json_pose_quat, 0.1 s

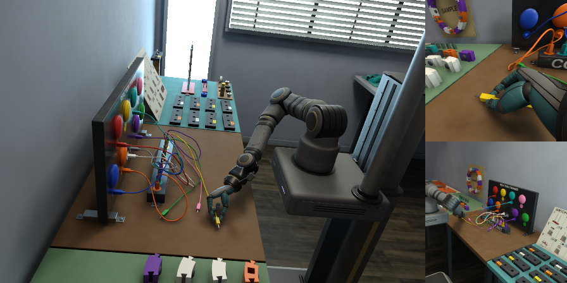R 374 140 21, -4 76 -64, 100 5 0, 1, tips 13 29 104, 14 49 105, 6 36 55. Base. Camera 488 941 734, -7 -88 -48, -99 2 12
{"arm": {"position": [0.374, 0.140, 0.021], "rotation": [0.306, -0.624, -0.658, -0.290], "gripper": 0.001, "thumb": [0.013, 0.029, 0.104], "index": [0.014, 0.049, 0.105], "middle": [0.006, 0.036, 0.055]}, "base": [0.000, 0.000, 0.000]}

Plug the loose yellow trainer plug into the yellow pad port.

{"arm": {"position": [0.412, 0.127, 0.060], "rotation": [0.294, -0.651, -0.631, -0.303], "gripper": 0.000, "thumb": [0.014, 0.034, 0.102], "index": [0.014, 0.043, 0.103], "middle": [0.006, 0.037, 0.053]}}
